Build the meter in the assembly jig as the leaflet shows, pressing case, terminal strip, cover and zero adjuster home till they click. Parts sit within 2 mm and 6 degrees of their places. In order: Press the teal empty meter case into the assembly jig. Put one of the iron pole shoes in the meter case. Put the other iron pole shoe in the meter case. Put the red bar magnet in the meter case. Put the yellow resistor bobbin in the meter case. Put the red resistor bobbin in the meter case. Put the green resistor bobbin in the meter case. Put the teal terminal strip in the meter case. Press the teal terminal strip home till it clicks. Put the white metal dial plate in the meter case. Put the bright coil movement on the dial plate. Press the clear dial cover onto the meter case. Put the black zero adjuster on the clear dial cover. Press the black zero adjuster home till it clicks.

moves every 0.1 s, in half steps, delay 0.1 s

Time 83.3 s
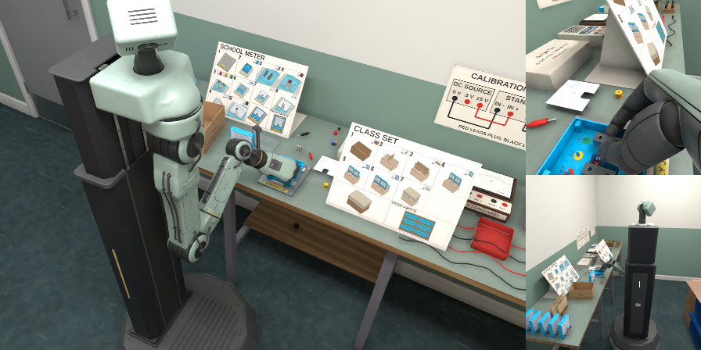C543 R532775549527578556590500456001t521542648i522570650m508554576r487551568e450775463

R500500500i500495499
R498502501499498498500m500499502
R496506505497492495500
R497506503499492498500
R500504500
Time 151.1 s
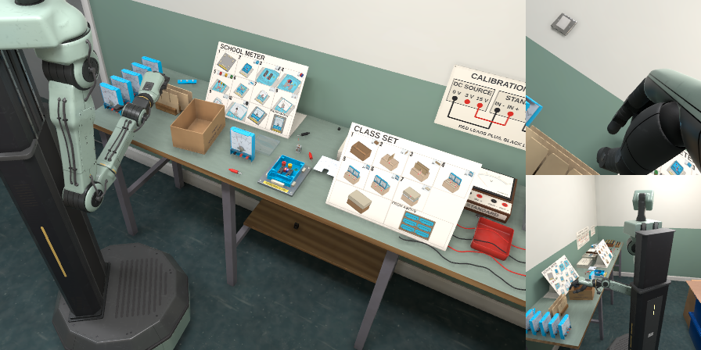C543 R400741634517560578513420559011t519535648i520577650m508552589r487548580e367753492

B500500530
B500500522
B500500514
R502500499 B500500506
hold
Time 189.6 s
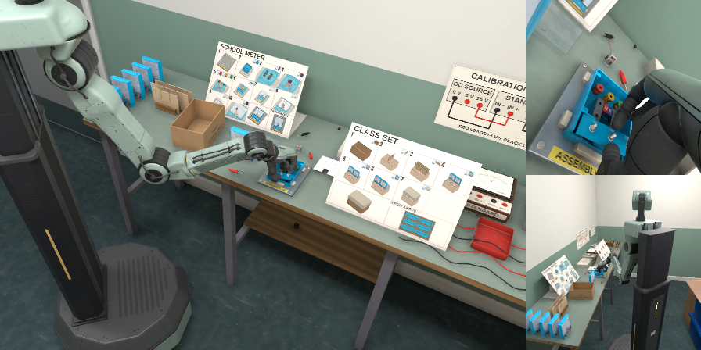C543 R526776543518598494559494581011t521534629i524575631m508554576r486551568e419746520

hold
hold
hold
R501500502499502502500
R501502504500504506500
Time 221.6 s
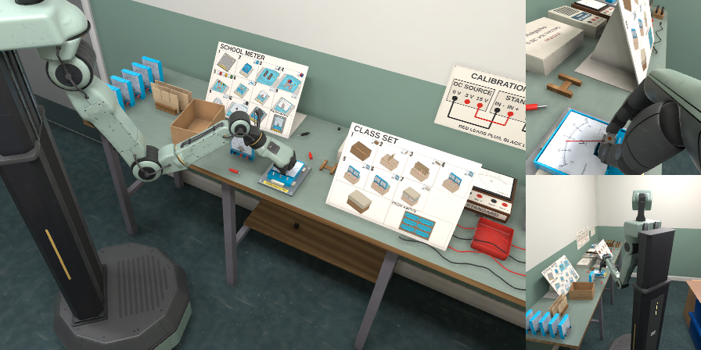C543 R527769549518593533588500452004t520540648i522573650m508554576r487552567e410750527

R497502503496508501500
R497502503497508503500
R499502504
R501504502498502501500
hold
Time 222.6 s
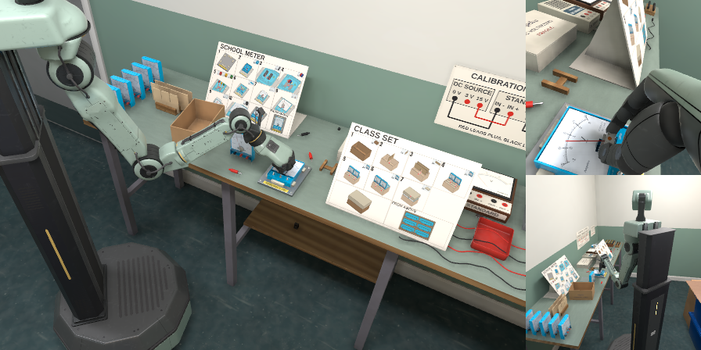C543 R526770550518594529585500447004t520540648i522573650m508554576r487552567e410750528

hold
hold
R502502501
R501506502t503511497
R499508502
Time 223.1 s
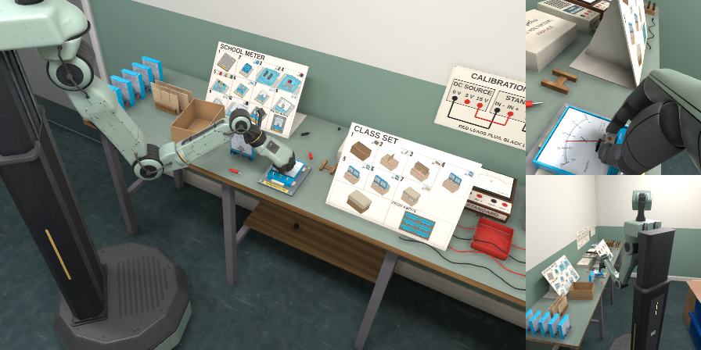C543 R526771550518594529585500447004t520540648i522573650m508554576r487552567e410750528

R499508502
R499508502
R500508500
R500508500
hold
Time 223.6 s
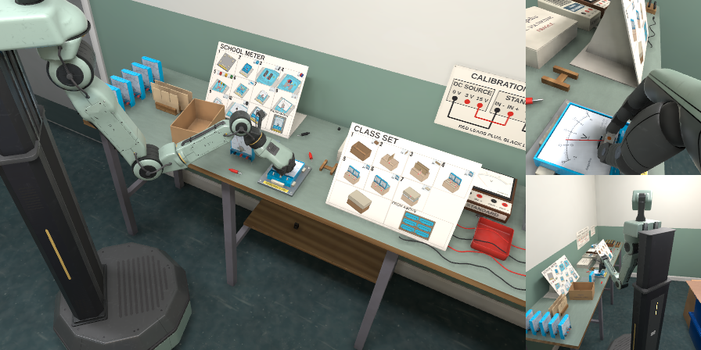C543 R526773550518594528585500447004t521540648i522573650m508554576r487552567e409750528

hold
R500500500t501509497i501491497
R500502500t500504499i500496499
R500500500t500499500i500501500
hold
R499498502t500499500
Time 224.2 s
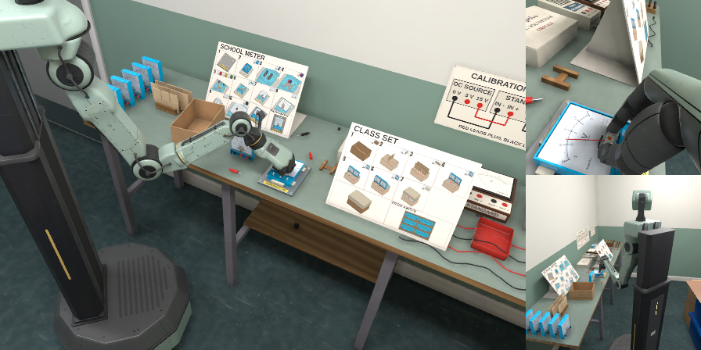C543 R526773550518594529585500447005t521539648i521574650m508554576r487552567e409750528

Rt500499500i500501500
R500496500t501498500i500502500
R500492500t501497500i500502500
R498478499t500497500m500500501r500499501
R496464499t499498500i499501500m500498505r500498506
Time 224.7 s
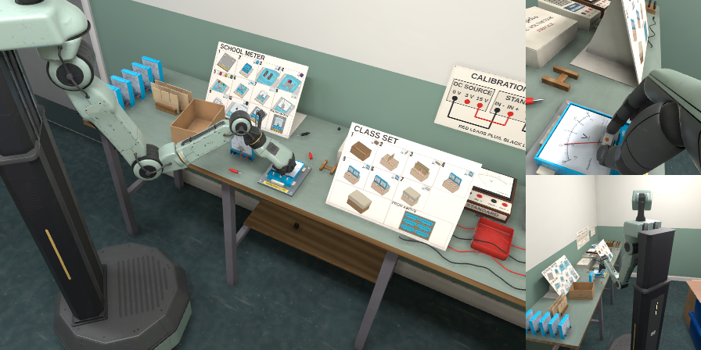C543 R526772550518594529585500447009t521537648i521577650m508554576r487552567e409750528

R488462497m500500507
R483470495t499499500m500499505r500499506
R486484496m500497505r500499506
Rm500498505r500499506
Rr500499504
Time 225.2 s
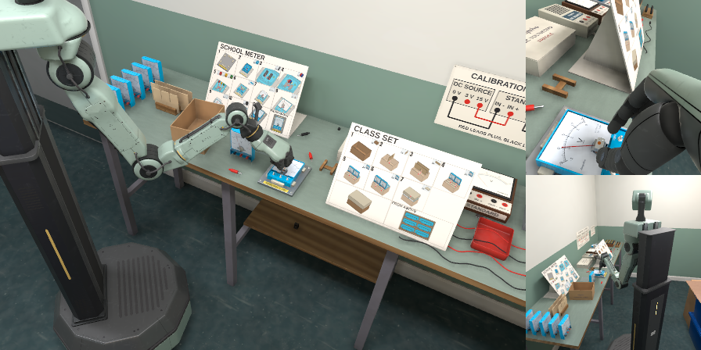C543 R523764549518594528585499447011t520534648i521578650m508552583r487550575e410750528

Rm500500503r500499502
R499498502t499498500i499503500m500501502
R494490513495500503500t499494500i499506500m500501502
R492484529488498505500t500491500i499509500
R488484551485496508500t500489500i499510500m500501501
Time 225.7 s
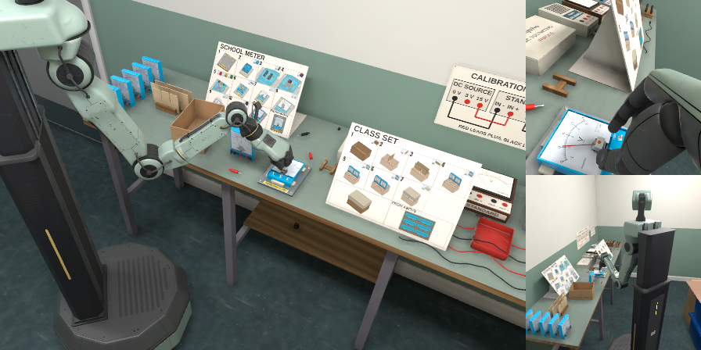C543 R523764550518594528585500447013t520533648i520579650m508551588r487548579e410750529

R483486564483498510500t500489500i499511500
R486488560483498510500t500489500i500511500
R489490547485498508500t500491500i500508500
R495496526t500495500
R500498508498498501500
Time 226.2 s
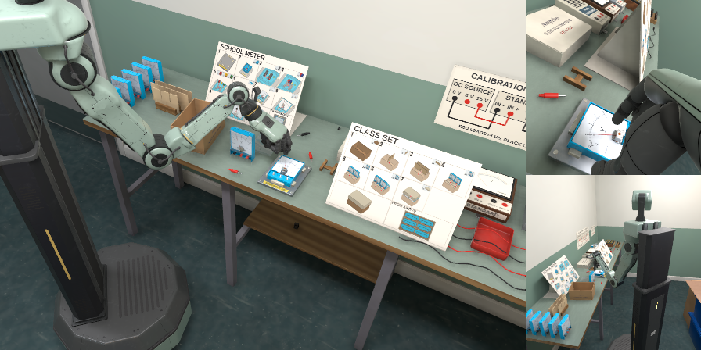C543 R519760563510599514586498449038t519517649i519596650m508552589r487548579e416746538

hold
hold
R512508480493498504500t500503500i500498500
R523518461485498508500t500507500i500495500
R535524449485498510500t500510500i500492500
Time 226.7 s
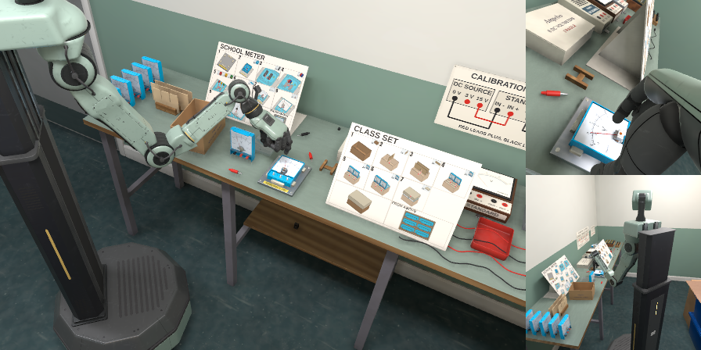C543 R520760564507599509587498451042t519514649i519598650m508552589r487548579e417745539

R538526444485496510500t500511500i500490500
R528528458489496509500t500510500i500489500
R517528478495498505500t500509500i501489500
R506518491498500501500t501500500i500497500
R501506498498500499500t501505499i501493499m500500498r500500498
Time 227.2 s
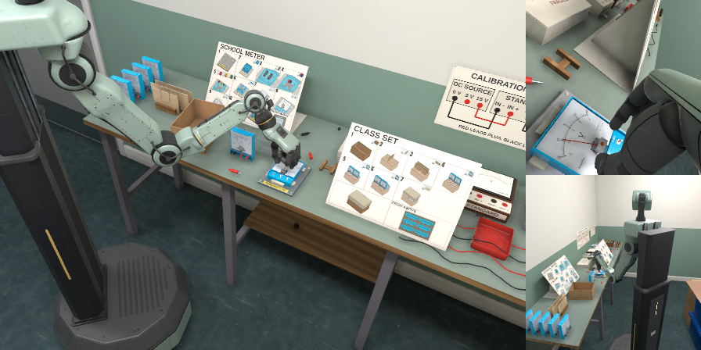C543 R527768551498600498588501453019t519529649i520583650m508552589r487548579e424742537

Rt500501500i500497500m499500500r500500501
Rt499503500r500500501
Rt500501500i500499500m500500501r500500501
R499500502t500500501i500500499m500500501
R499508502t500501500i500498500
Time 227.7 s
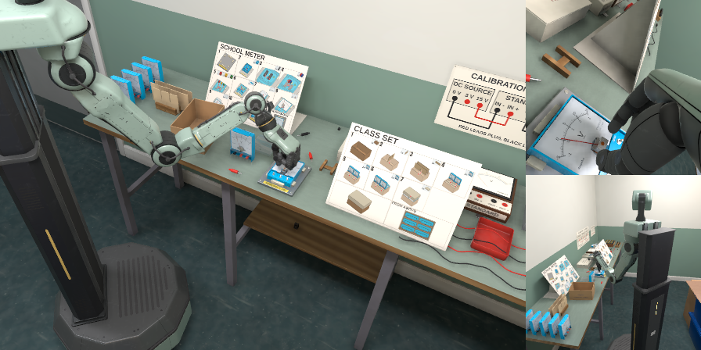C543 R527769551498600497588500453014t519532648i520579650m508552589r487548580e424742537

R499518502t501505499i501494499m500500499r500500498
R499522502t501510497i502490498m500500496r500500496
R500518500t500500501i500502500m500500501r500500501
R500510500t499496501i499506501m500500502r500500502
Ri498507501
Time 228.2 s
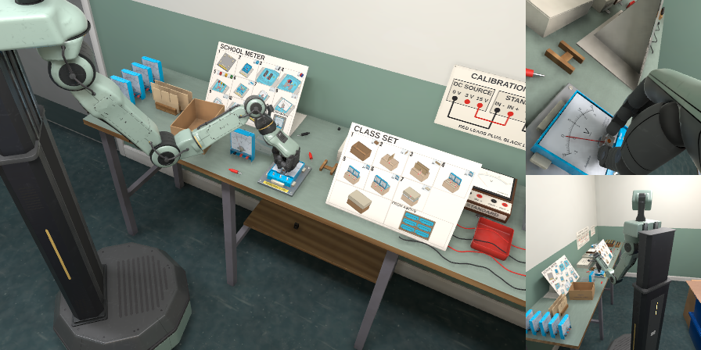C543 R527773551498600497588500453008t520536648i521575649m508552589r487548578e423743537

hold
hold
Rt500502500i500501501
Rt500505500i500496500
Ri501493500
Rt500504500i501495500
